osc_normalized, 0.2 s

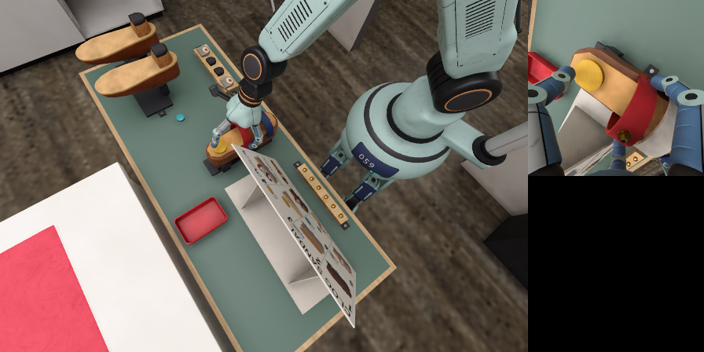R 354 -360 113, 32 -10 -94, -92 23 -33, 102, tips 0 -65 147, 44 35 148, -44 34 148. Base. Camera 594 -98 746, -31 -17 -94, -65 75 7

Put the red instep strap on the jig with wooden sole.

[0.000, 0.000, 0.000, 0.000, 0.000, 0.000, -0.49, 0.000, 0.000, 0.000, 0.039, 0.003, 0.001, -0.038, 0.005, 0.003, 0.000, 0.000, 0.000]
